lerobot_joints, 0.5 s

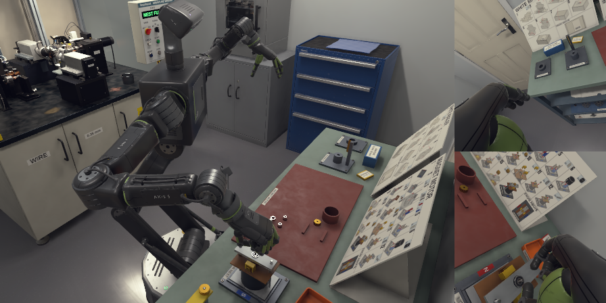R joints 120 111 -112 109 83 -62 -1, 357 -529 140, 0 0 -100, 100 1 0, 10, tips 18 29 106, 17 65 108, 7 43 74, -10 41 65, -22 39 59. L joints 82 83 -40 137 90 -98 52, 332 302 306, 0 0 -100, -100 0 0, 96, tips 15 12 123, 21 -106 124, 4 -106 125, -13 -107 122, -28 -104 102. Torso joints 437. Base. Camera 376 -1083 775, -13 84 -53, 99 15 -1
{"right_j1.pos": 120.4, "right_j2.pos": 110.5, "right_j3.pos": -112.3, "right_j4.pos": 108.8, "right_j5.pos": 82.6, "right_j6.pos": -62.4, "right_j7.pos": -0.8, "right_grip.pos": 11, "right_thumb_x.pos": 17.5, "right_thumb_y.pos": 29.0, "right_thumb_z.pos": 106.0, "right_index_x.pos": 17.4, "right_index_y.pos": 65.3, "right_index_z.pos": 108.2, "right_middle_x.pos": 6.6, "right_middle_y.pos": 43.1, "right_middle_z.pos": 74.0, "right_ring_x.pos": -10.1, "right_ring_y.pos": 40.8, "right_ring_z.pos": 65.3, "right_little_x.pos": -21.5, "right_little_y.pos": 38.6, "right_little_z.pos": 59.4, "left_j1.pos": 81.8, "left_j2.pos": 82.7, "left_j3.pos": -39.6, "left_j4.pos": 136.6, "left_j5.pos": 90.5, "left_j6.pos": -97.7, "left_j7.pos": 51.6, "left_grip.pos": 100, "left_thumb_x.pos": 15.0, "left_thumb_y.pos": 12.0, "left_thumb_z.pos": 123.1, "left_index_x.pos": 21.1, "left_index_y.pos": -105.7, "left_index_z.pos": 124.2, "left_middle_x.pos": 4.0, "left_middle_y.pos": -106.2, "left_middle_z.pos": 125.3, "left_ring_x.pos": -12.6, "left_ring_y.pos": -106.9, "left_ring_z.pos": 121.5, "left_little_x.pos": -28.2, "left_little_y.pos": -104.4, "left_little_z.pos": 102.2, "t1.pos": 436.8, "forward.pos": 0.0, "left.pos": 0.0, "turn_left.pos": 0.0}

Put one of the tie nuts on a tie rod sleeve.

{"right_j1.pos": 120.3, "right_j2.pos": 107.1, "right_j3.pos": -109.8, "right_j4.pos": 110.2, "right_j5.pos": 87.6, "right_j6.pos": -64.8, "right_j7.pos": -4.1, "right_grip.pos": 4, "right_thumb_x.pos": 18.6, "right_thumb_y.pos": 34.5, "right_thumb_z.pos": 104.9, "right_index_x.pos": 18.7, "right_index_y.pos": 60.0, "right_index_z.pos": 106.3, "right_middle_x.pos": 6.6, "right_middle_y.pos": 43.1, "right_middle_z.pos": 72.9, "right_ring_x.pos": -10.2, "right_ring_y.pos": 40.8, "right_ring_z.pos": 65.2, "right_little_x.pos": -20.7, "right_little_y.pos": 38.8, "right_little_z.pos": 59.0, "left_j1.pos": 81.8, "left_j2.pos": 82.6, "left_j3.pos": -39.6, "left_j4.pos": 136.5, "left_j5.pos": 90.5, "left_j6.pos": -97.7, "left_j7.pos": 51.6, "left_grip.pos": 100, "left_thumb_x.pos": 15.0, "left_thumb_y.pos": 12.0, "left_thumb_z.pos": 123.1, "left_index_x.pos": 21.1, "left_index_y.pos": -105.6, "left_index_z.pos": 124.2, "left_middle_x.pos": 4.0, "left_middle_y.pos": -106.2, "left_middle_z.pos": 125.3, "left_ring_x.pos": -12.6, "left_ring_y.pos": -106.9, "left_ring_z.pos": 121.5, "left_little_x.pos": -28.2, "left_little_y.pos": -104.3, "left_little_z.pos": 102.2, "t1.pos": 436.8, "forward.pos": 0.1, "left.pos": 0.1, "turn_left.pos": 0.0}
